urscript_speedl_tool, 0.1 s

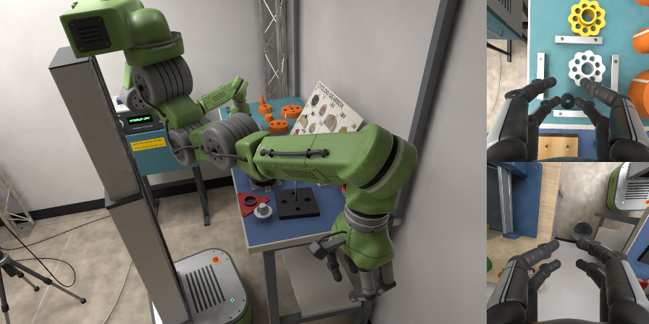R 142 479 315, 0 100 0, -39 0 92, 25, tips 18 -20 146, 18 21 146, -18 21 146, -18 -20 147. L -87 701 1388, -6 93 36, 99 1 15, 35, tips 18 26 147, 18 -25 147, -18 -19 149, -18 19 149. Base. Camera 759, -6 56 83, 99 11 0

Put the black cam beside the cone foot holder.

speedl(in_tool([0.000, 0.000, 0.000, 0.00, 0.00, 0.00]), a=5) # right
rq_move(205) # right
set_thumb([0.000, 0.000, 0.000]) # right
set_index([0.000, 0.000, 0.000]) # right
set_middle([0.000, 0.000, 0.000]) # right
set_ring([0.000, 0.000, 0.000]) # right
speedl(in_tool([-0.024, 0.005, 0.071, 0.00, 0.00, 0.00]), a=5) # left
rq_move(184) # left
set_thumb([0.000, 0.000, 0.000]) # left
set_index([0.000, 0.000, 0.000]) # left
set_middle([0.000, 0.000, 0.000]) # left
set_ring([0.000, 0.000, 0.000]) # left
set_base([0.000, 0.000, 0.00])
